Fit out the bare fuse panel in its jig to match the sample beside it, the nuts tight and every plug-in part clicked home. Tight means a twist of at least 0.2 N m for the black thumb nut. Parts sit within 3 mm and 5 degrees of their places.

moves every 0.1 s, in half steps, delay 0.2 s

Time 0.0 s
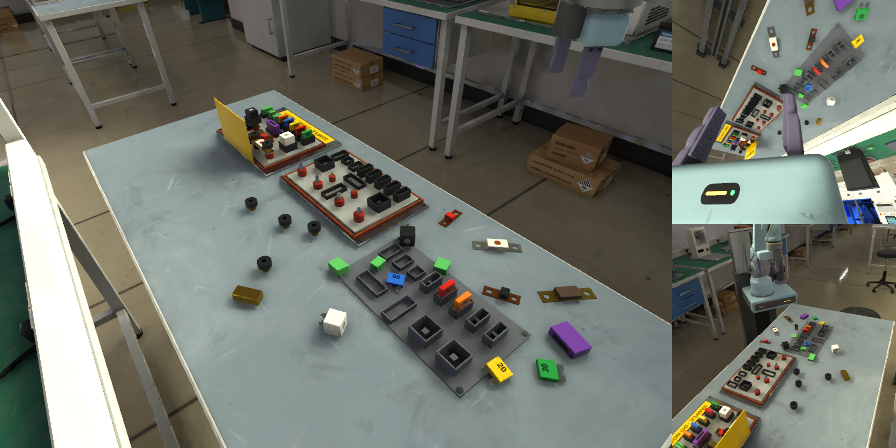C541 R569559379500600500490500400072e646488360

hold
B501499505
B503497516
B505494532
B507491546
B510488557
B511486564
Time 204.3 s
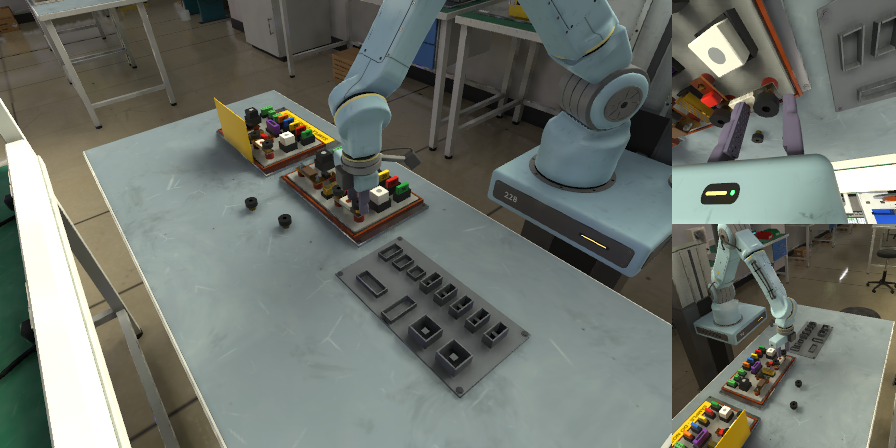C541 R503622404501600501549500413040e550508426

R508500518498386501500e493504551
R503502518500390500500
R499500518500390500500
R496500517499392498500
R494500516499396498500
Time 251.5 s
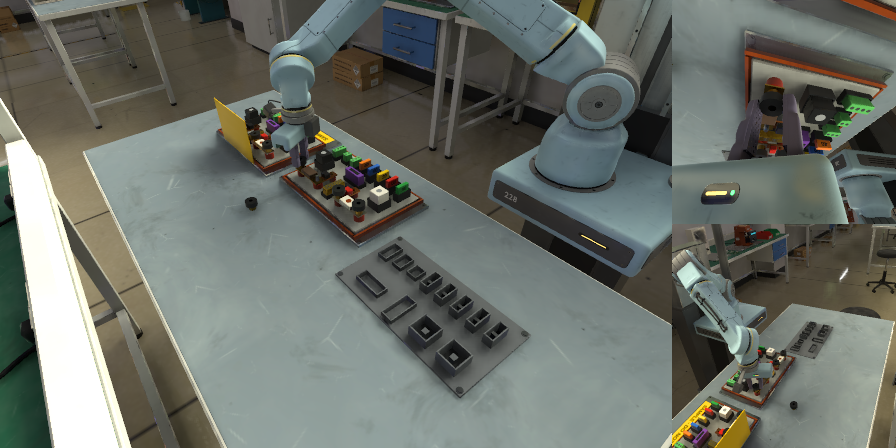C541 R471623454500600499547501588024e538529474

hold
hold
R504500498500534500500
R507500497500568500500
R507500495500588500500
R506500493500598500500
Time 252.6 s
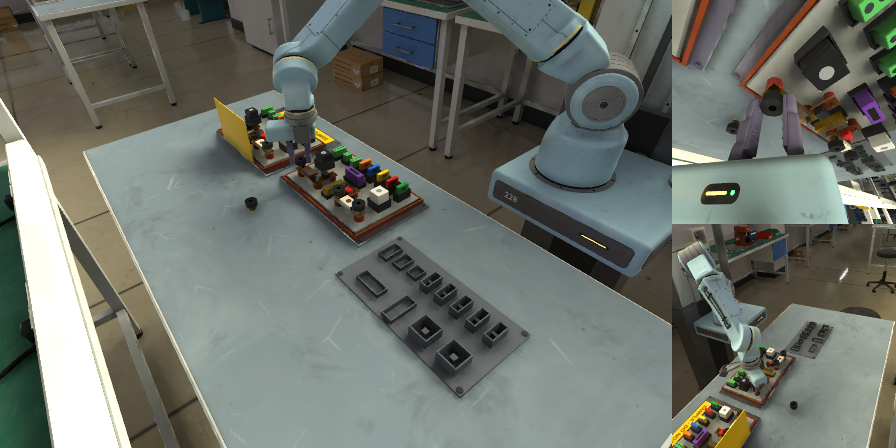C541 R473623451500600499600500494024e538524464

R492500492501610497500
R491500493499612498500
R489500494499612498500
R488500497499614498500
R487500499499614498500
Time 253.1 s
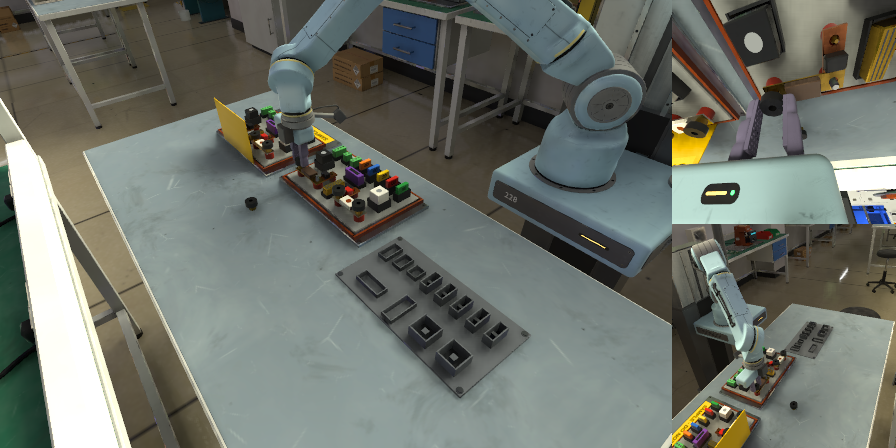C541 R471623448500600499546499411024e537523454

R488500503499610498500
R487500505499610498500
R489500509499610498500
R489500511499614498500
R492500512500614500500
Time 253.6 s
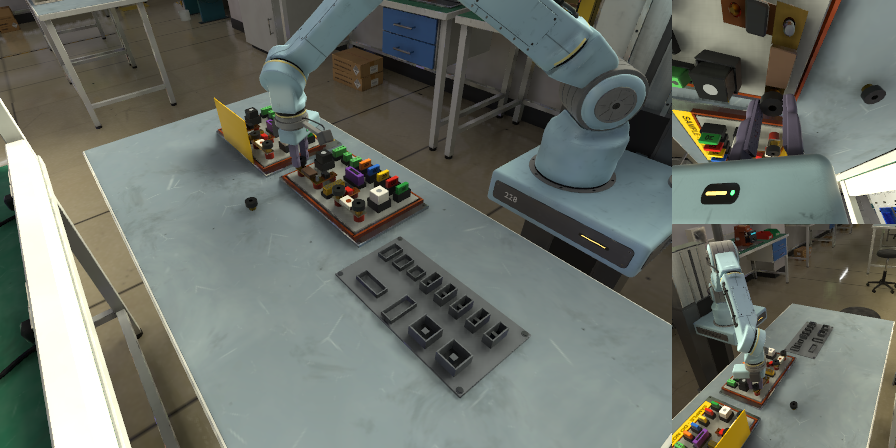C541 R468623449500600499444500417024e535524443

R495500513500612500500e493508473
R497500514500610500500
R500500515499612498500
R504500514499612498500
R506500515502610499500
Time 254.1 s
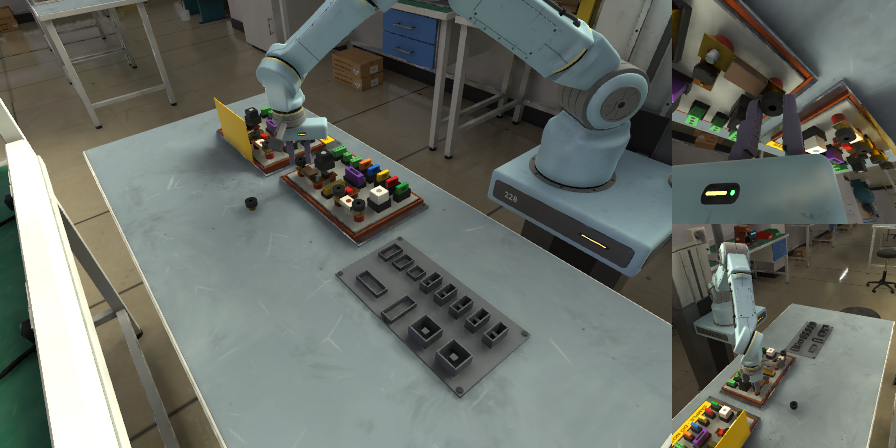C541 R467623451500600499401500511024e533526434

R507500512501604497500
R508500510499592498516
R506500508500564500500
R500500506501526497500
R495502504501484497500
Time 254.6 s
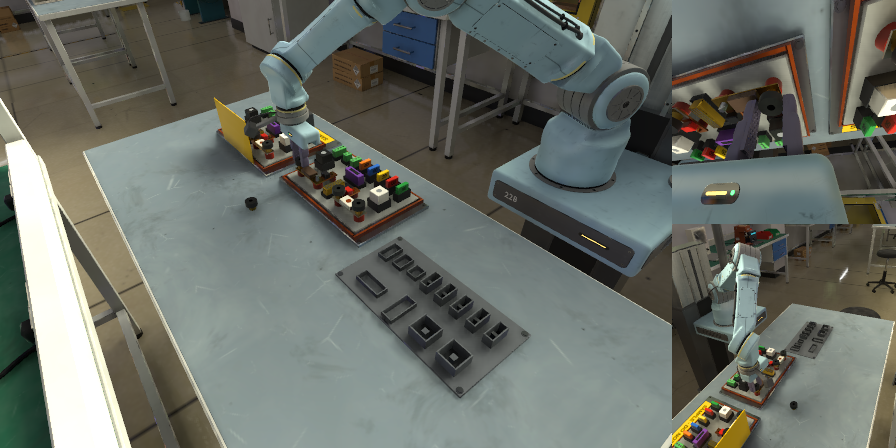C541 R468623454500600499452501587032e532529424

R490502502500446500500
R488500497498416501500
R487500490500396500500
R489500485500388500500
R494500481500386500500e506488539
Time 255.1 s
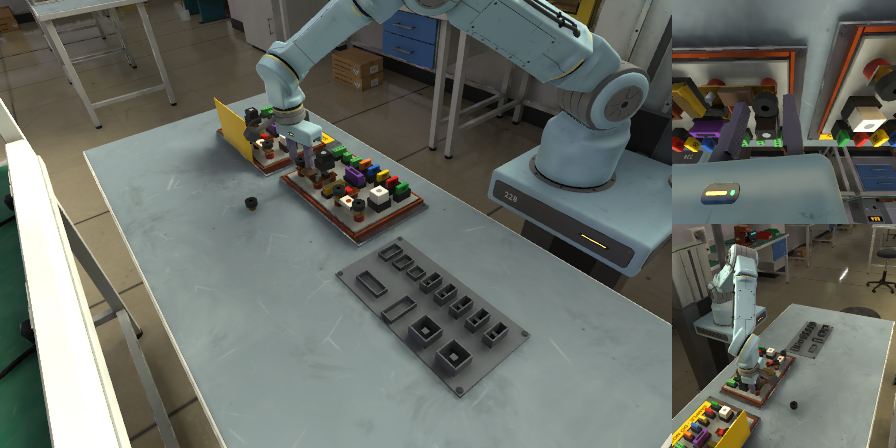C541 R466623454500600499420501560040e531529427

R499500481500386500500
R503498481500386500500
R507500480500386500500
R510500483500384500500
R514500487500386500500
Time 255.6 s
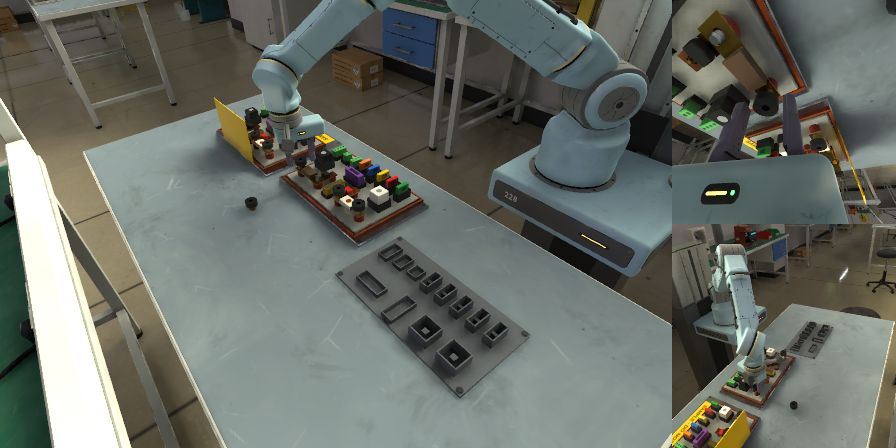C541 R465623449501600500410500457040e532527437

R516500491500388500500
R517500493500386500500
R518500497498386501500
R520500502500386500500
R518500507500386500500
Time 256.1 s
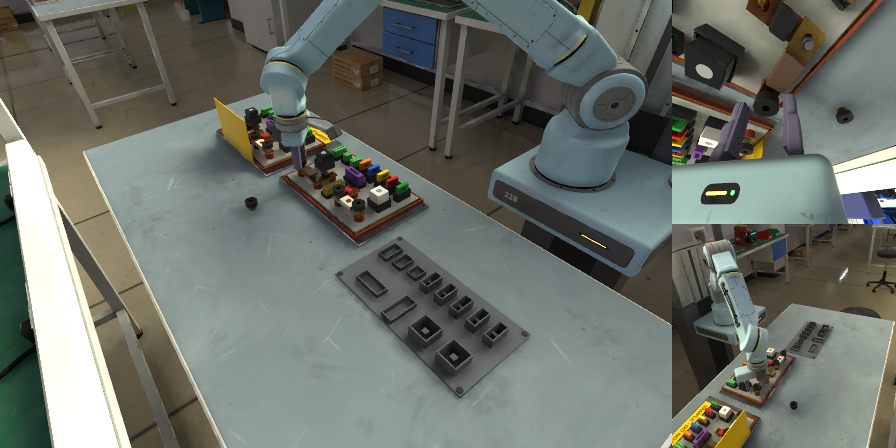C541 R470623446501600500498500400040e535523445

R515500509500386500500
R514500513500386500500
R511500515500388500500e511504552
R507500517498388501500
R503500518498392501500
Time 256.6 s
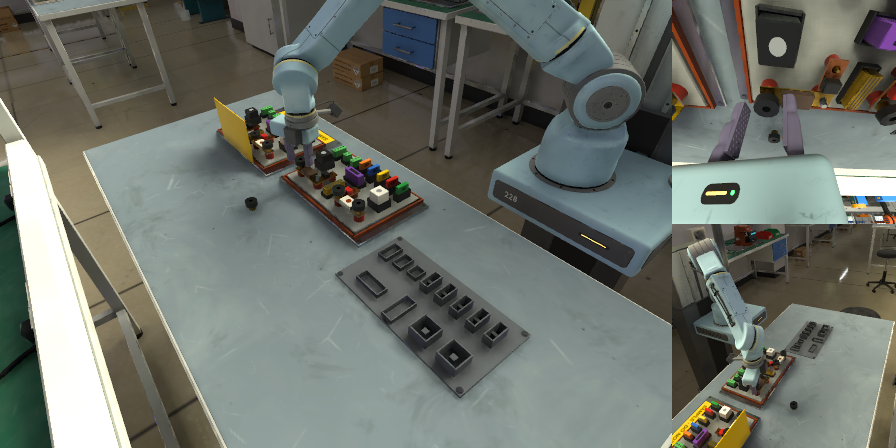C541 R474623449501600500588499452040e538522457

R501500517500396500500
R496500517500400500500
R492500512500408500500
R490502506500426500460
R489500500500462500500
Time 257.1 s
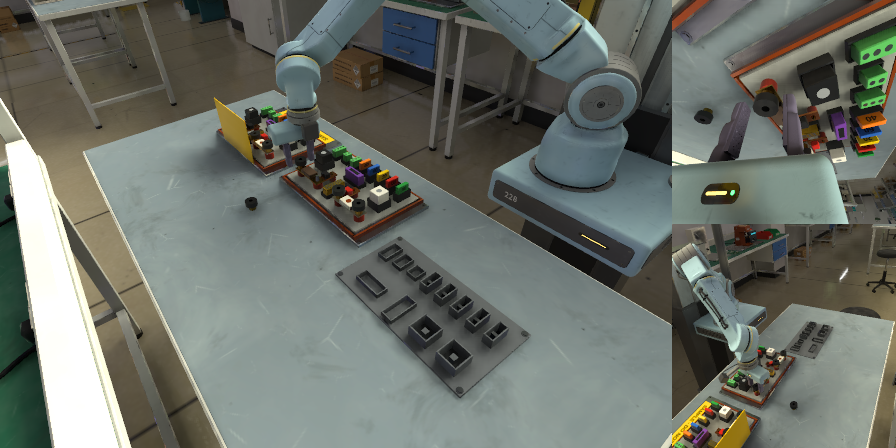C541 R474623454501600499588500548040e539525469

R492500497500490500500
hold
hold
hold
hold
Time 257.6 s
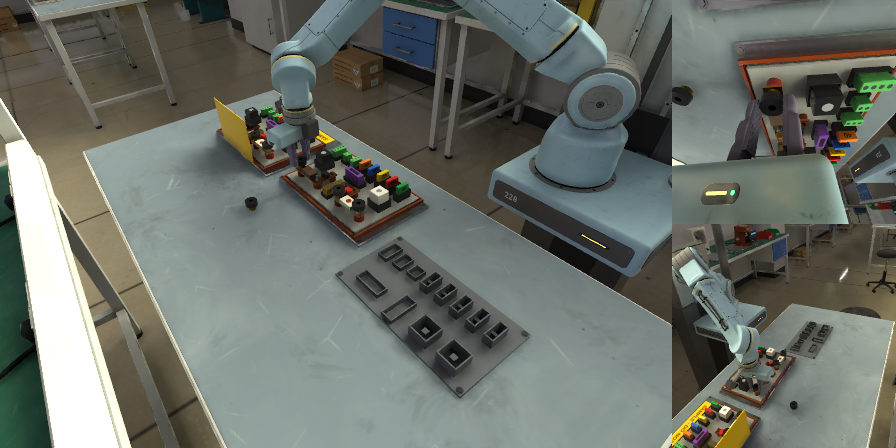C541 R472623453500600500572500569025e538528471

hold
R503502497500534500500
R506502493500570500500
R505502491500590500500
R504502490500600500500
R502502488500606500500e498490470
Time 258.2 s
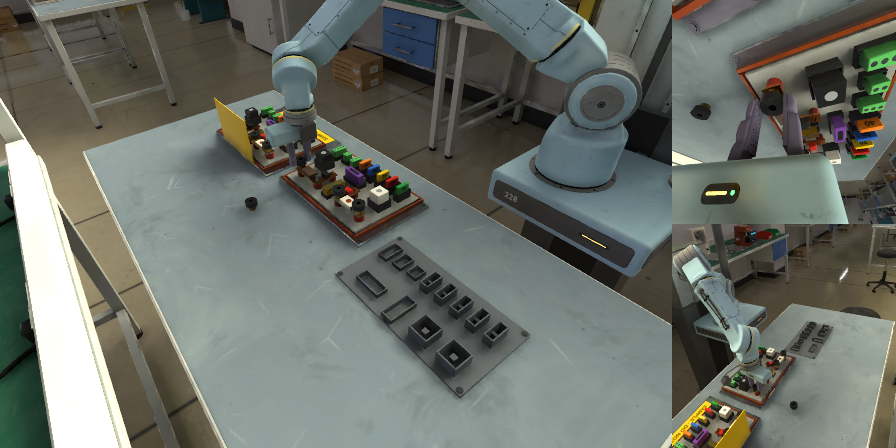C541 R473623452500600500591500540024e538526469

R500502489500608500500
R496502491499608498500
R494502490499612498500
R492502492500614500500
R489502494499612498500
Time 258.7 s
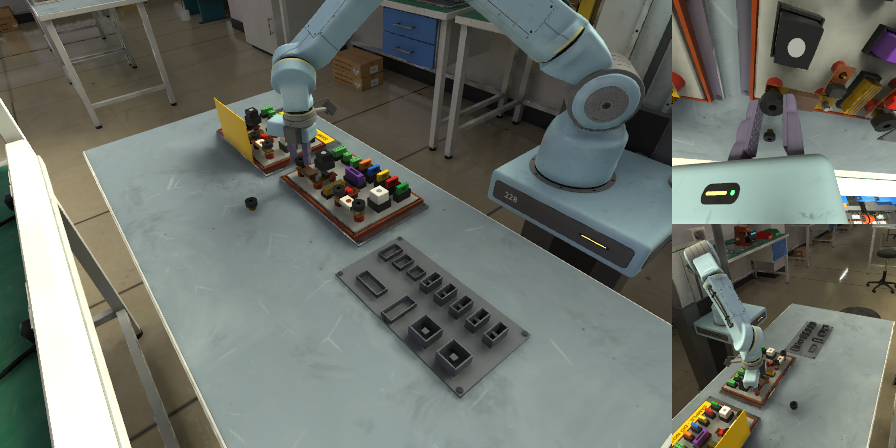C541 R472623449500600499582499443024e538523460

R488502497499612498500
R487502499499614498500
R488502503499612498500
R487502505499612498500
R488502507499612498500
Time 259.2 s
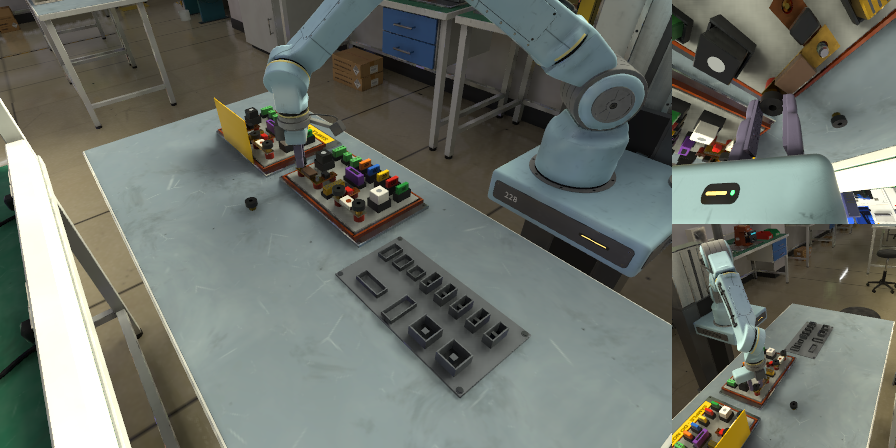C541 R470623448500600499489499401024e536523448

R491502510500612500500
R492502512500612500500e493508473
R495502513500614500500e491510473
R497502514499612498500
R500502515499612498500
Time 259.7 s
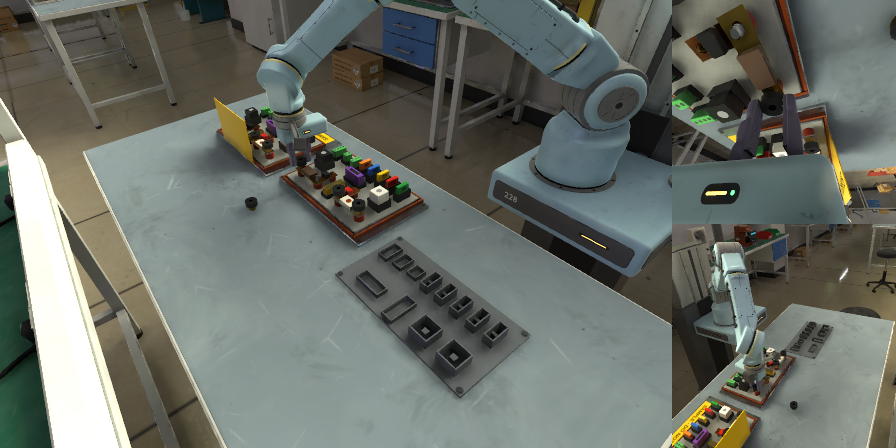C541 R467623450500600499407500463024e534525438

R503502516502614499500
R506500515502610499500
R507500512501602497500
R508500510501588497500
R506500508500558500500
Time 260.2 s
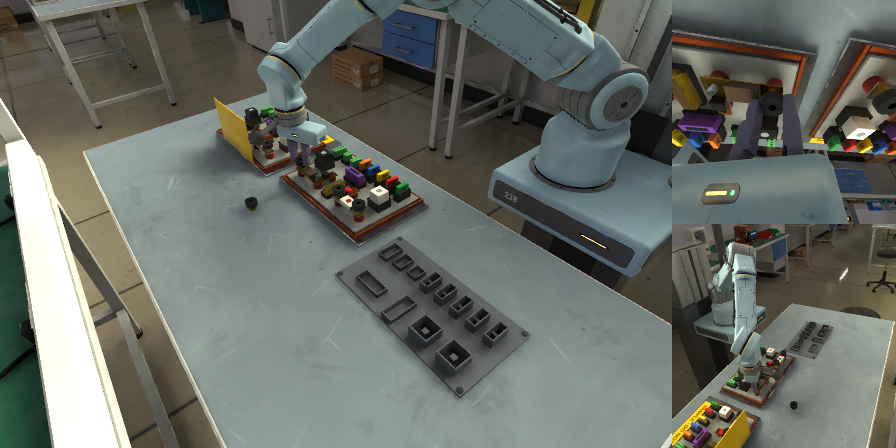C541 R467623453500600499422500563024e532528429

R504500505500522500500
R502500504
hold
R502500504502504499500
R504500505502526499500
R507500506499554498500
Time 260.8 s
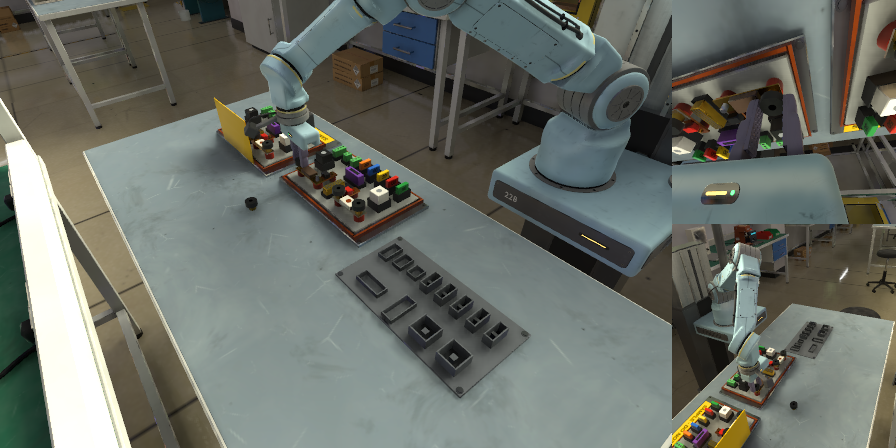C541 R468623454500600499448501585024e532529424

R506500504499546498500
R503500503500522500500
hold
hold
R499500503502500499512
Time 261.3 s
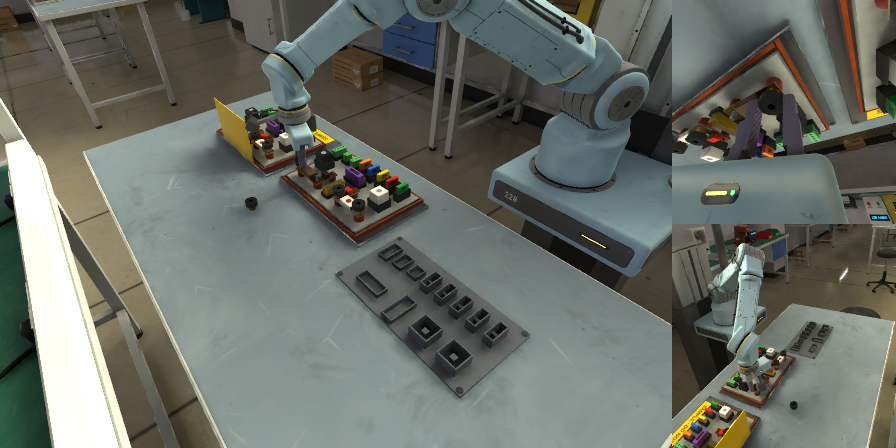C541 R469623454500600499473501596025e532530421

hold
R498502505
R498498505
R500484504500498500500
R500468500500494500500
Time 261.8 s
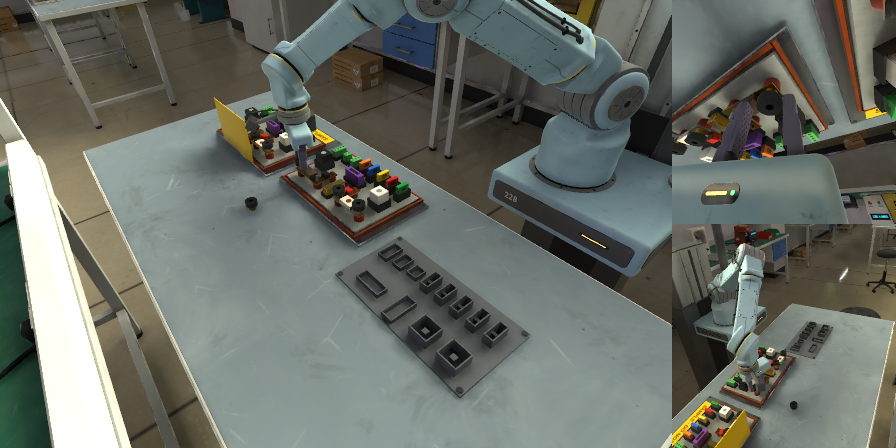C541 R469623455500600500473500596037e531531421

R495464493500472500500
R487470486500444500500
R486482482500428500500e507484527
R485490480500420500496e503490529
R483494481500418500500
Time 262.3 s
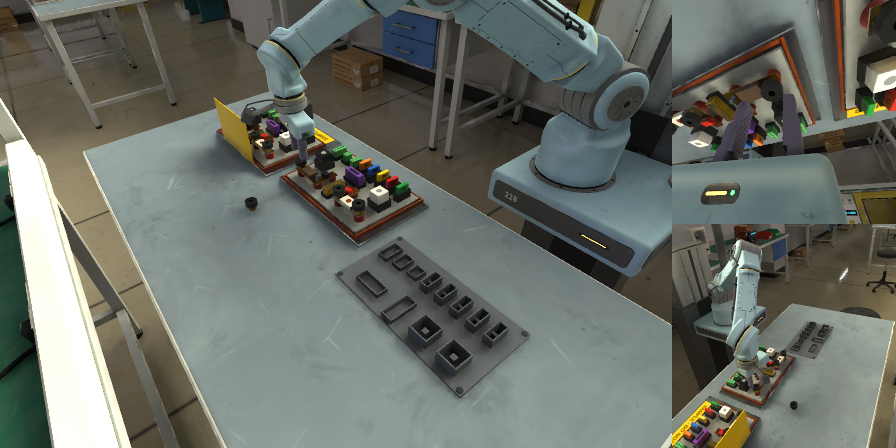C541 R468616454500600500452500588037e534527423

R484500478500418500500
R485502480500418500500
R485504480500418500500
R483506481500416500500
R485506480500416500500
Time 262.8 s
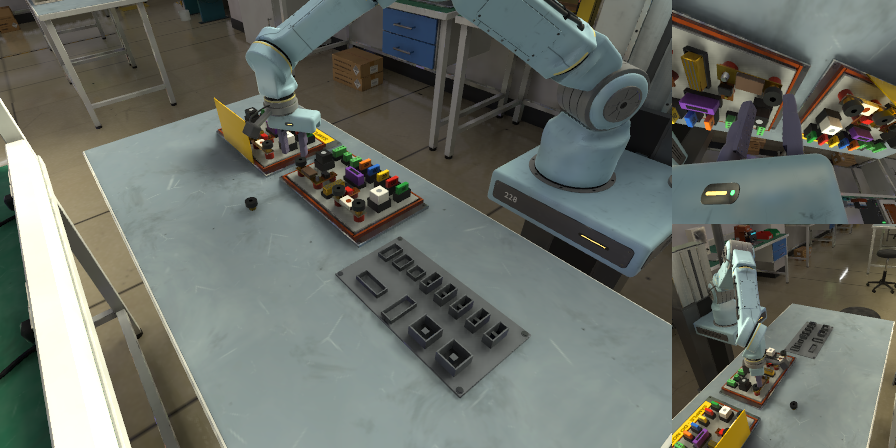C541 R464615448500600500404500528033e534526430

R485506480500418500500
R485506480500420500500
R484506478500418500500
R485506480500418500500
R485508480500418500500
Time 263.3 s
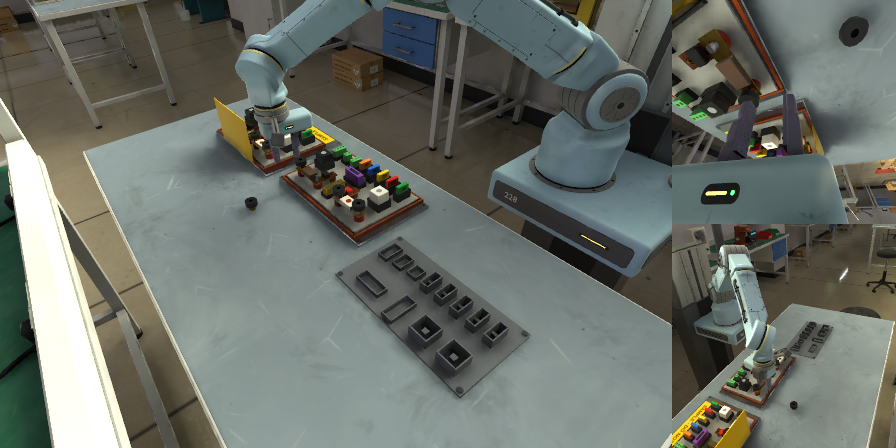C541 R459616443500600500413500451033e532528434

R485508480500418500500
R484506478500418500500
R485506480500418500500
R485506480500416500500
R483506481498418501500
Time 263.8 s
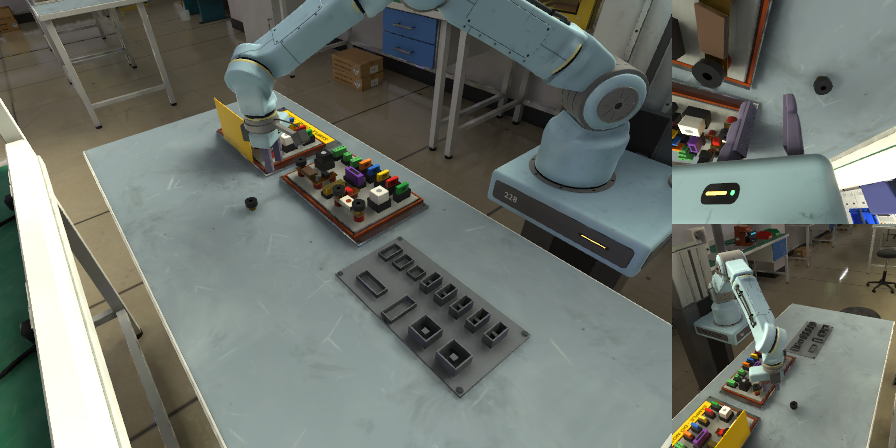C541 R455618437501600500474500403033e529532438

R485508480498418501500
R485508480501418502500
R484508478501416502500
R485510480500418500500
R485512485500426500500
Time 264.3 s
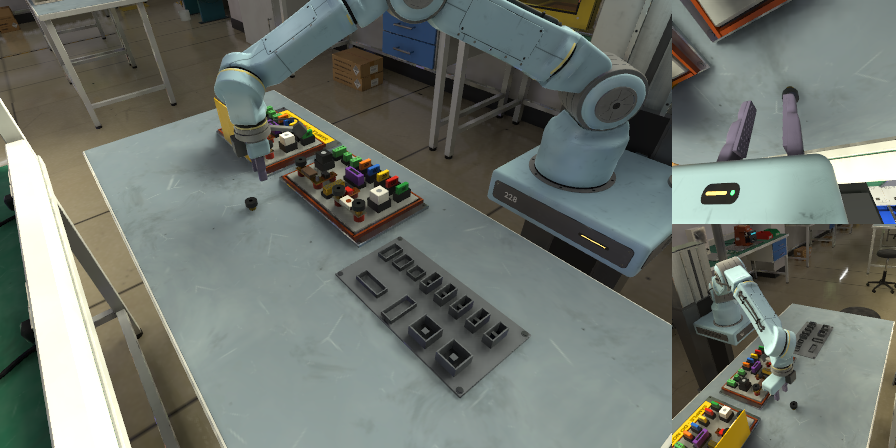C541 R451620432500600499551499414033e526538440

R489514485500436500500
R491516489500456500500
R496518495500476500500
R498512496
hold
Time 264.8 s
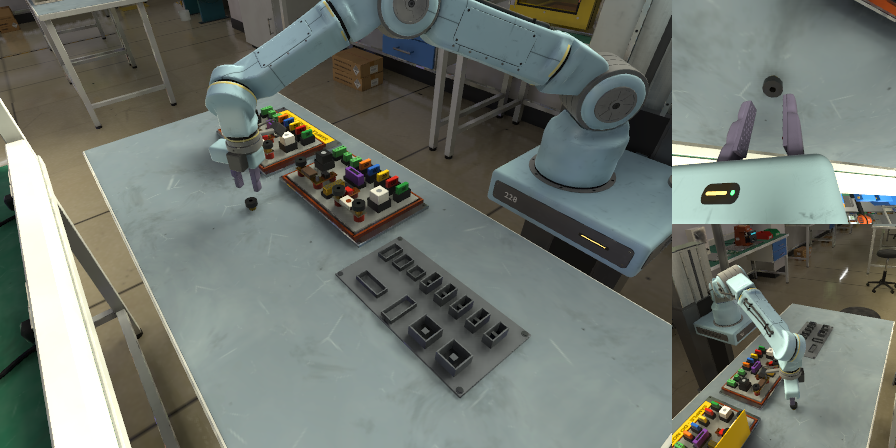C541 R447624427501600500592499462033e522544441

hold
hold
R500518500499500503500
R500534500
R500536500
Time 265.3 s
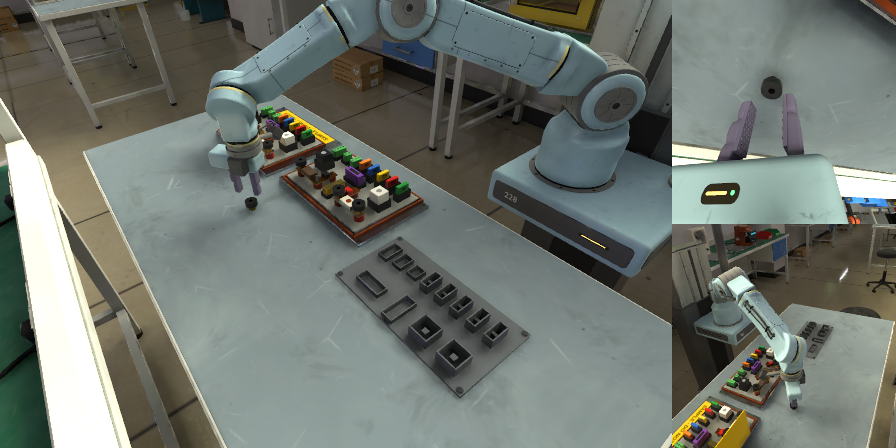C541 R447626427500600499594499466033e522545441

R500528500500500500467
R498516501
R496506502
hold
hold
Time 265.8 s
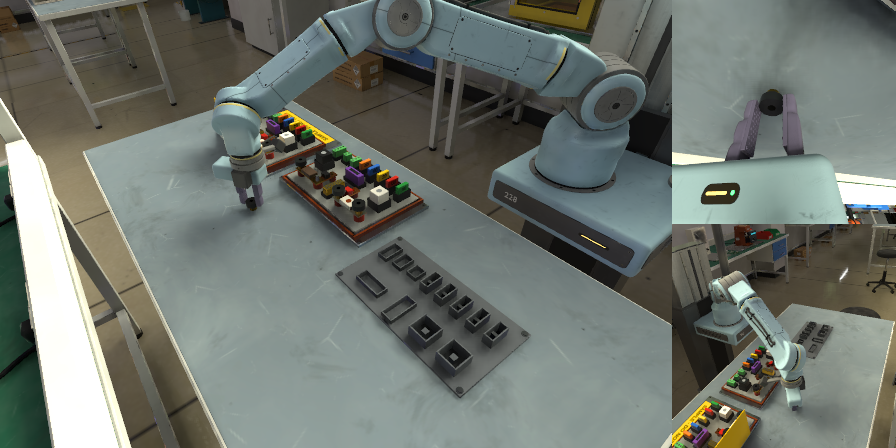C541 R447633427500600499594500466026e521549441

hold
R501488502
R506472504500494500500e506480510
R531460511500476500500e520452526
R555458518500454500500
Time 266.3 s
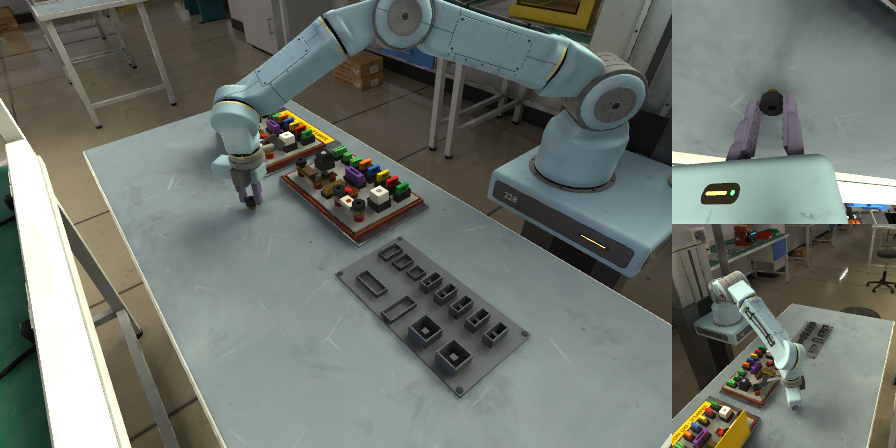C541 R447631427500600499594500466026e521548441

R574464525500438500500
R584470530502428499500
R587472533502426499500
R587474531500428500500
R577480528499436498500
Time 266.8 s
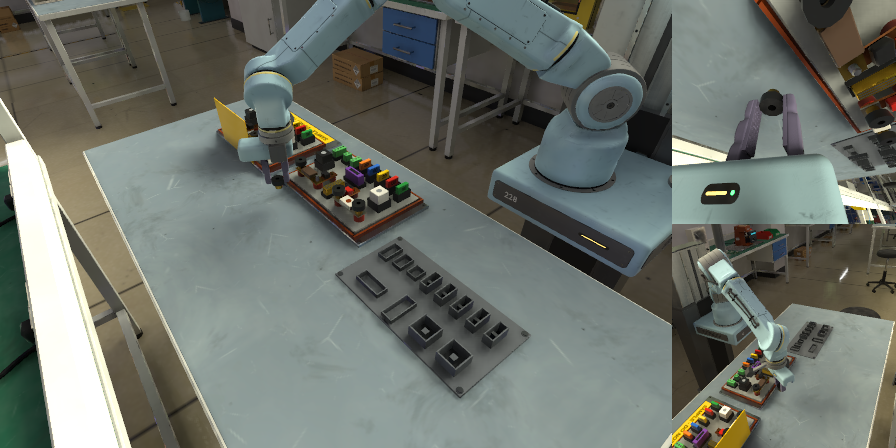C541 R465621434500600500598501518026e531530451

R563486521499448498500
R540498513500466500500
R521506509500480500500
R508508503
hold
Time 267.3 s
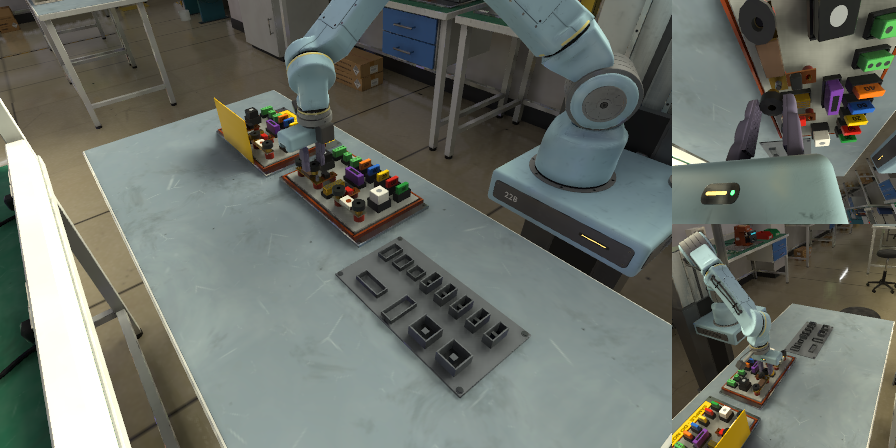C541 R481618439499600499579501562026e543518461

R500500500
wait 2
R498502501502500499500
R497504503
R499510503502500499500
R501512502
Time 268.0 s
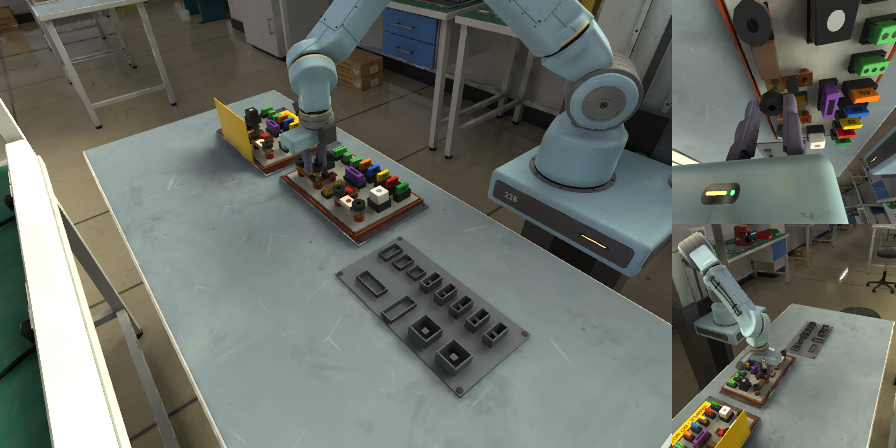C541 R482619440500600500578500563026e543518462

R500514500
R500512500
hold
R500504500
hold
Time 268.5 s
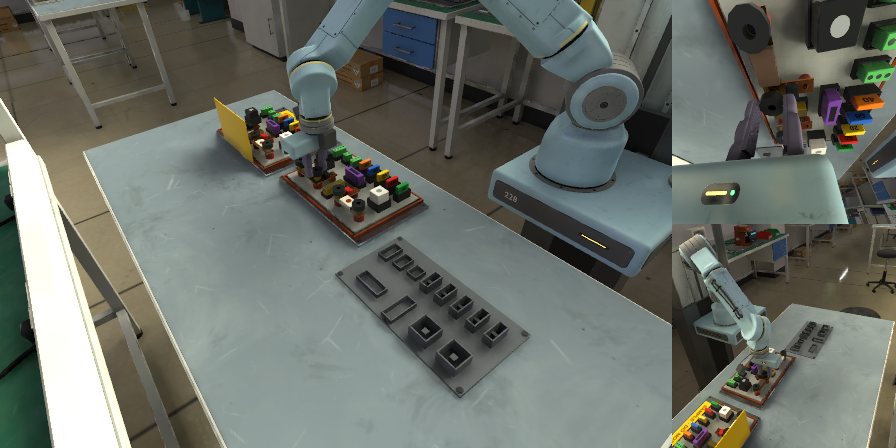C541 R482621440500600501578499563026e541519462

hold
R501504497500532500500
R504504494500566500500
R502504490500590500500
R502502488500604500500
R500502489500610500500e499492466
R497502488500610500500
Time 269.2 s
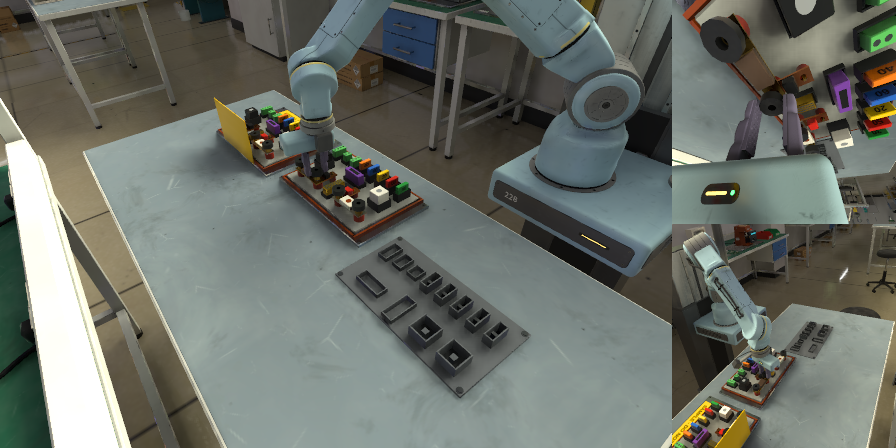C541 R482621439501600500597499526026e542518457

R494502490500610500500
R492502490500610500500
R491502493501610502500
R489502494501610502500
R487502499500610500500
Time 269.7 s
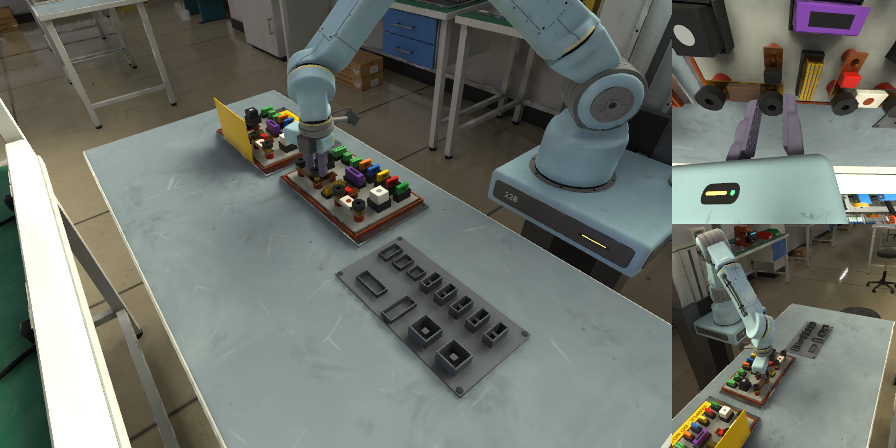C541 R482622436501600500572499430025e541516447

R487502501500612500500
R486502504501610502500
R487502505502608499500
R489502509500610500500
R489502511501610502500
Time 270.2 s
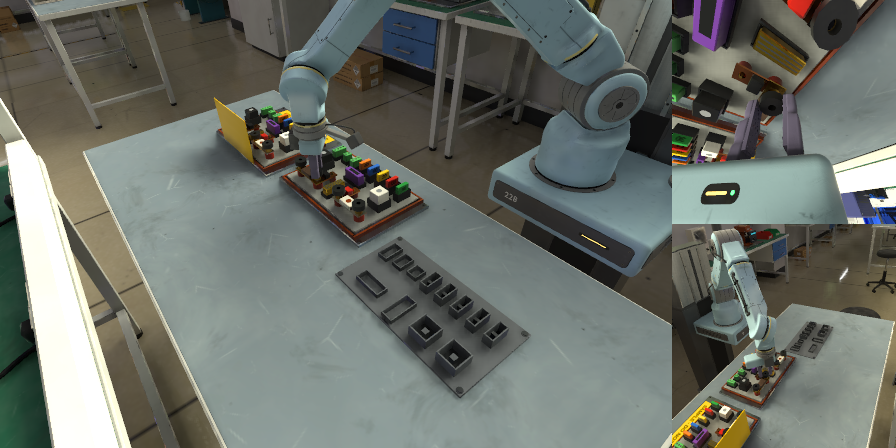C541 R479622435500600499475499403026e540517435

R492502512503610501500
R495502513502608499500
R497502514500610500500e496512469
R500502515500610500500e498512468
R503502516502610499500e498512464
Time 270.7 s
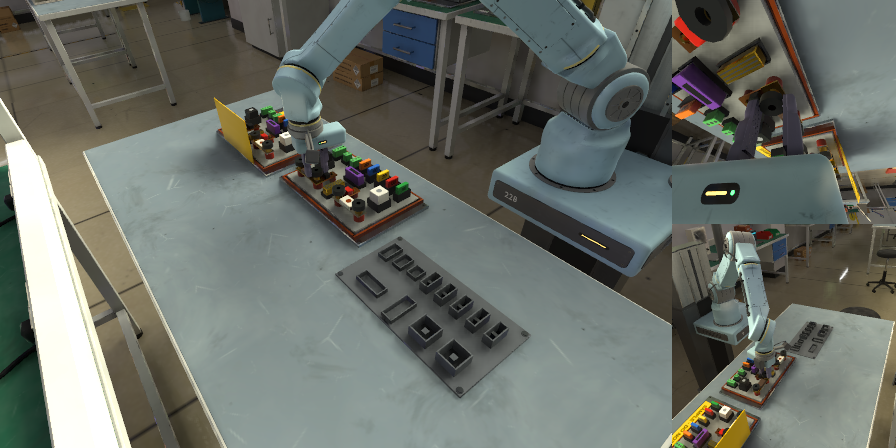C541 R476622437500600500404500472026e539519424

R506502515502610499500
R508502514500608500500
R509502511502608499500
R510502509502598499500
R509502507500580500515
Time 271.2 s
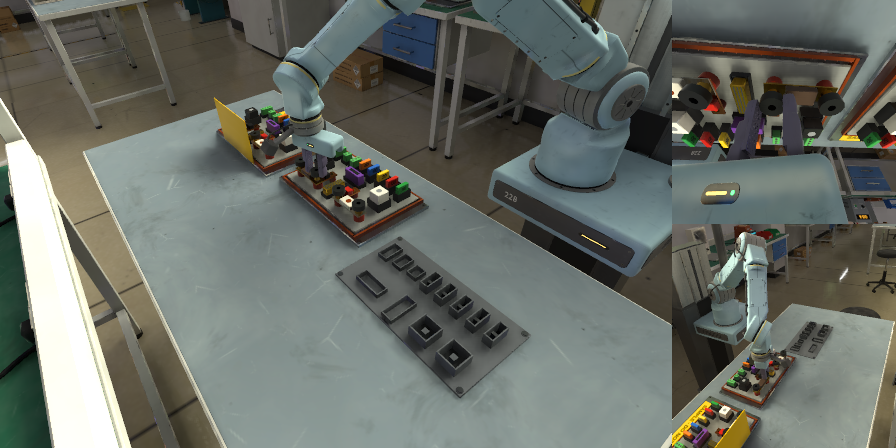C541 R477622440500600500427500569026e539523415

R505500507500548500500
R501500508502512499500
R493500505502470499500
R488500503500436500500
R486500497500410500500
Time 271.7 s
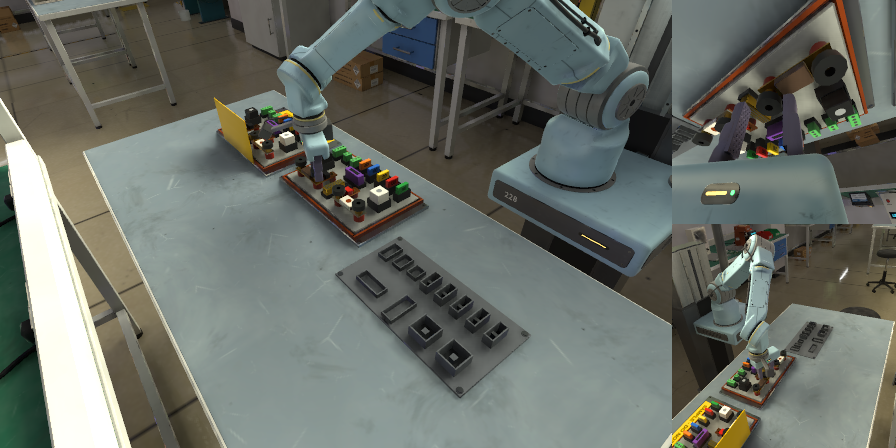C541 R478622442500600500477500597041e538526408

R487500490500396500500
R489500485500392500500
R491498484500390500500
R495500483499390498500
R499500481499390498500
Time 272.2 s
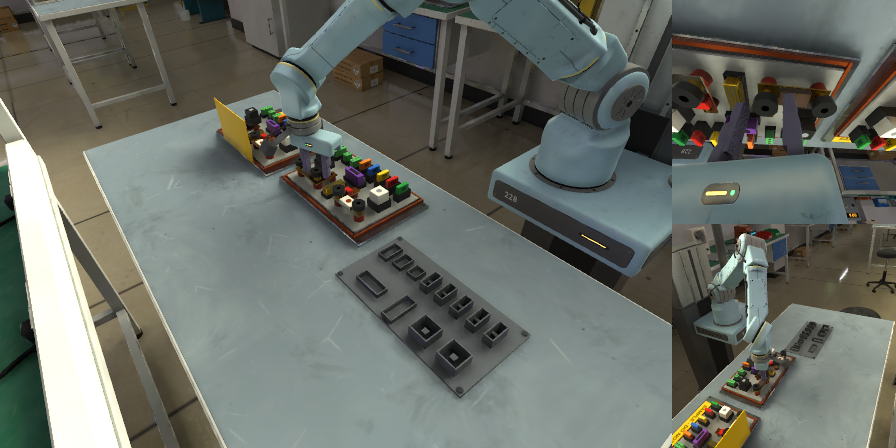C541 R475622440500600501412500548041e538523417

R503500481500390500500
R508500484500392500500
R509500485500392500500
R512500488499392498500
R516500491499390498500
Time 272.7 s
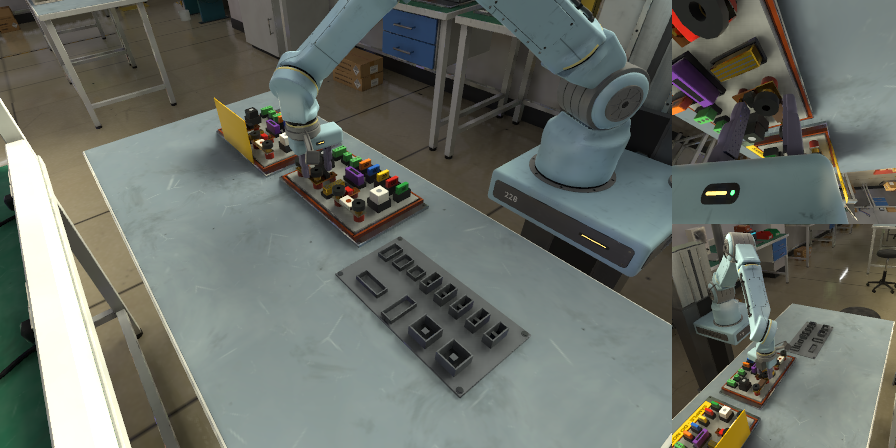C541 R475622435500600500415500447041e539519427

R517500493500390500500
R518500497500392500500e508490544
R518500501500392500500
R518500507500392500500
R516500508500392500500
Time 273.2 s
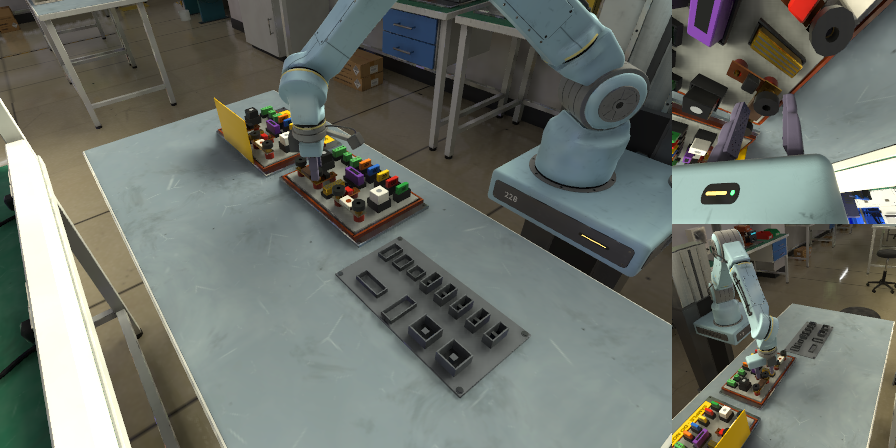C541 R479622433501600500504500400041e540517437

R514500512500392500500
R511500515500390500500
R509500516499392498500
R505500517499390498500
R499500518500390500500
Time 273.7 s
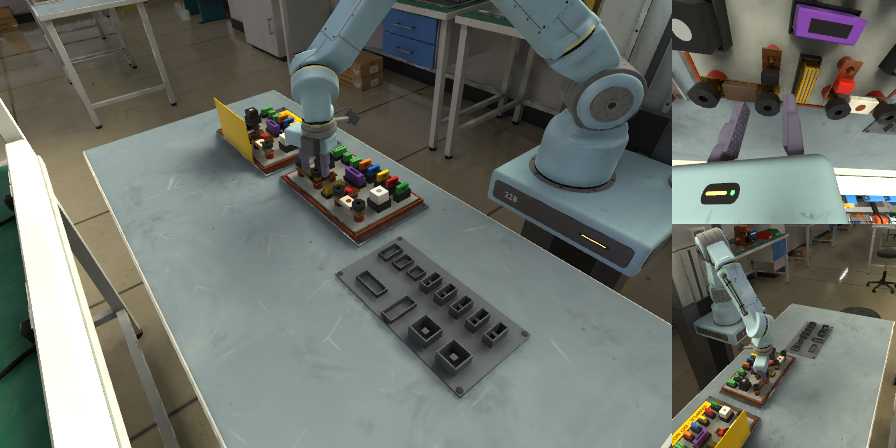C541 R483622436500600500588500453041e542516449

R496502517500390500500
R494500516500394500500
R491500515500396500500
R488500512500406500500
R487500505500418500460
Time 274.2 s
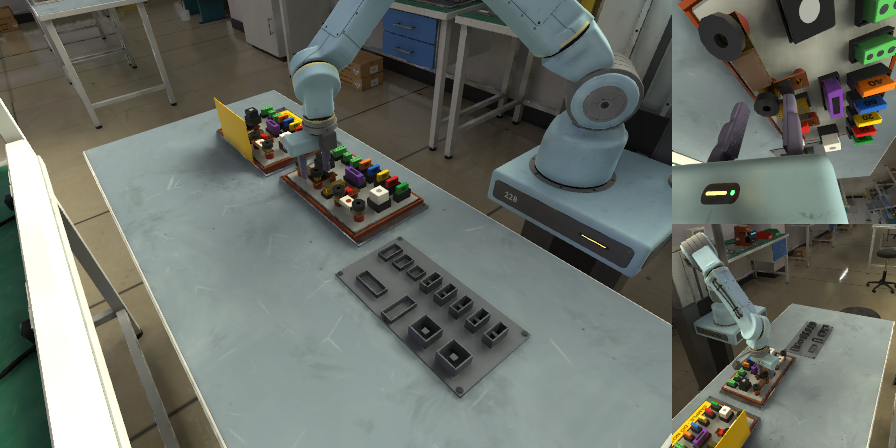C541 R483622441501600501585499553041e542518461

R490500498500450500500
R492500492499482498500
hold
hold
R503502497500534500500
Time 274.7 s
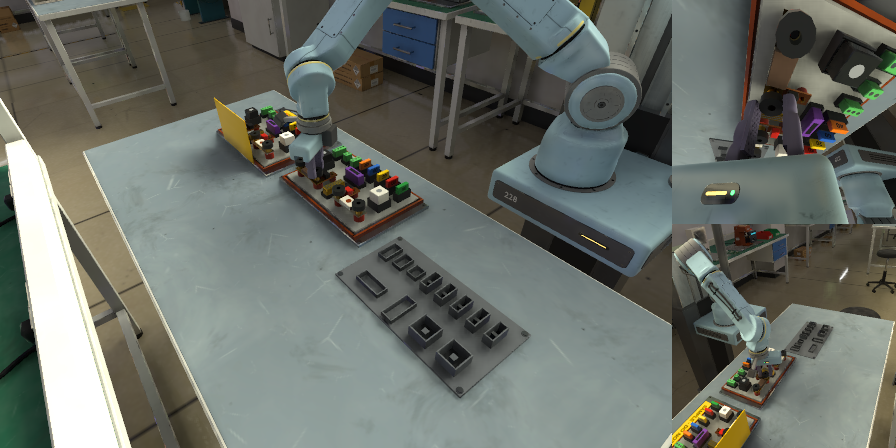C541 R480622441501600501540499592026e541522466

R507502495501570502500e502490484
R506502493501590502500
R507502491500602500500
R504502490500606500500
R502502488500606500500
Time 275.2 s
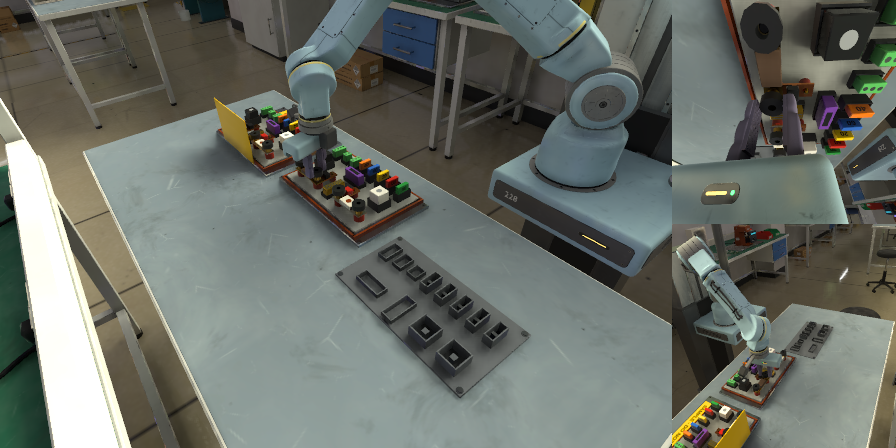C541 R482622440501600500575499566026e541520463

R499502487501608502500
R497502488501610502500
R494502490500612500500
R492502490501612502500
R488502492501612502500
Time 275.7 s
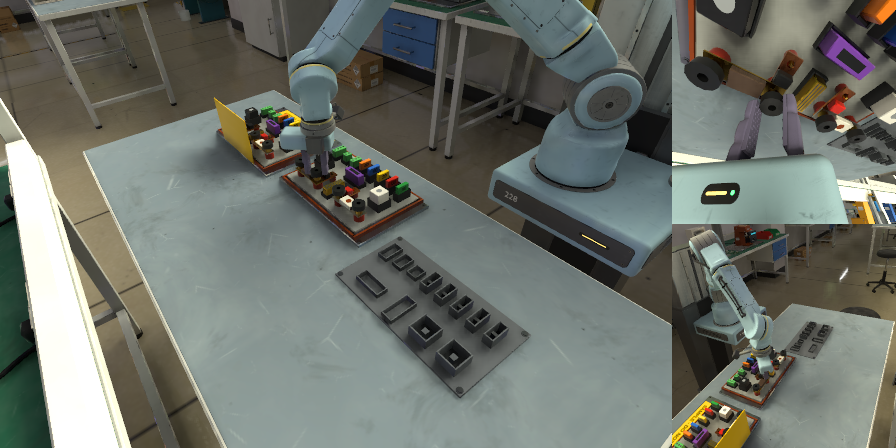C541 R483622437501600500595499470026e541517452

R487502495500612500500
R486502497501614502500
R485502500503612501500
R486502504502612499500
R485502506501612502500
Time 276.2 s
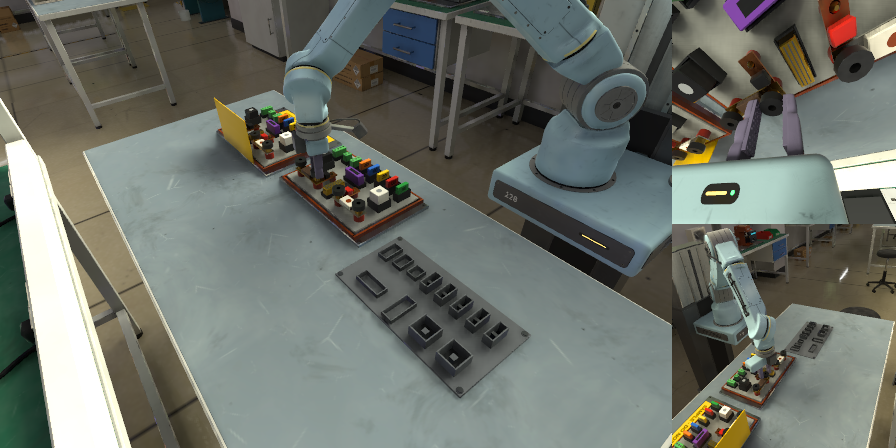C541 R480622435501600499519499402026e541516440

R487502510503614501500
R489500511502614499500e494510466
R491500515500612500500
R494500516502612499500
R496502517502612499500
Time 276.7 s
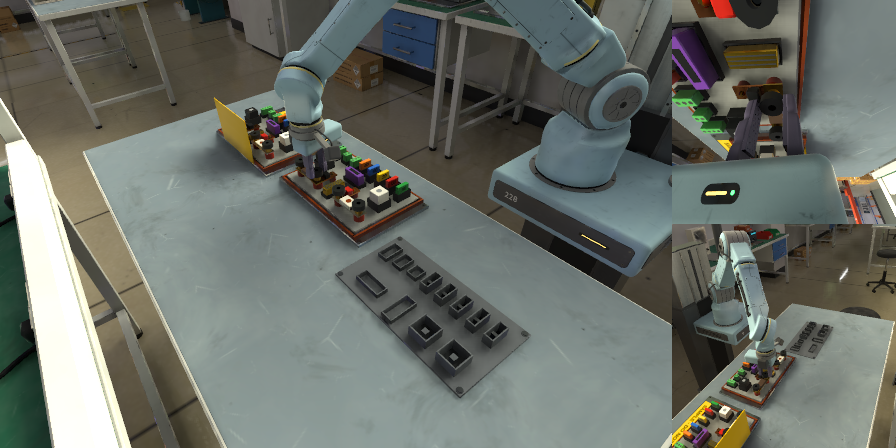C541 R477622436500600499422500437026e539518429

R501502517503612501500
R503502516502614499500
R506502515502612499500
R508502514503602501500
R509502511502590499515
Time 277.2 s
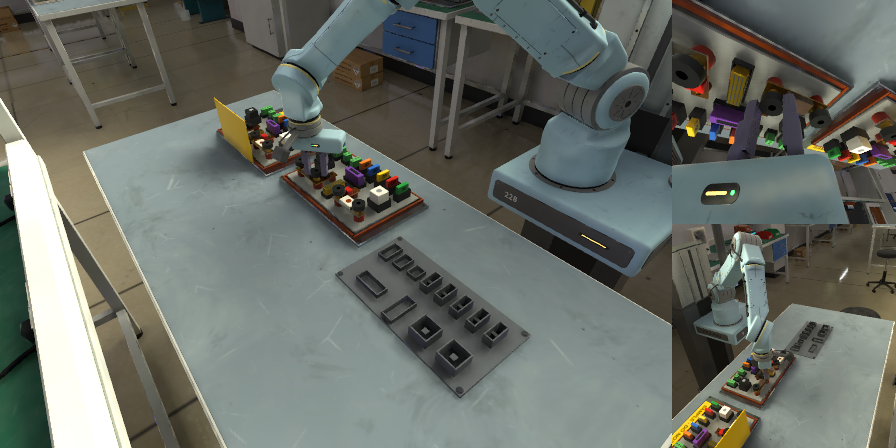C541 R476622439500600500407500537026e539522419

R506500510502558499500
R501500508
R493502503500476500500
R487502501500438500500
R487500495500410500500
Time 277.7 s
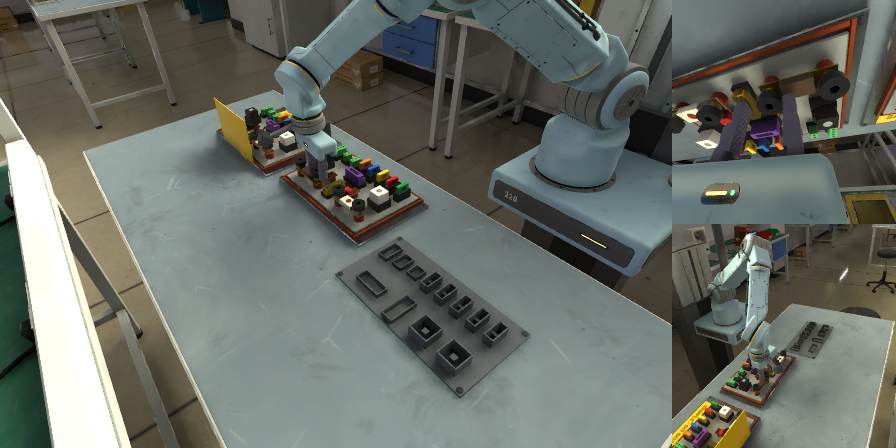C541 R477622441500600500449500586041e538525411

R490498487500394500500
R493500483500388500500
R497500482500386500500
R500500480500386500500
R506498482500386500500e505486543
